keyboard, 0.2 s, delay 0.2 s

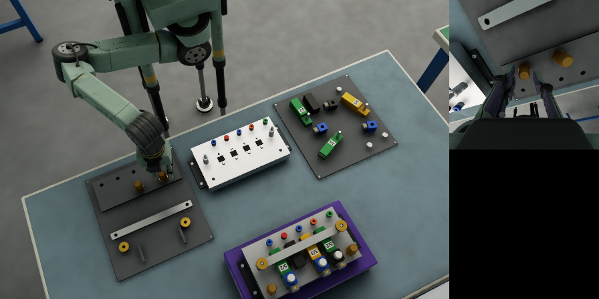R -206 1095 473, 0 100 0, -100 0 -8, 35. Base. Camera 1149, -2 90 44, 100 2 0

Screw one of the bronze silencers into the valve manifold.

> f2
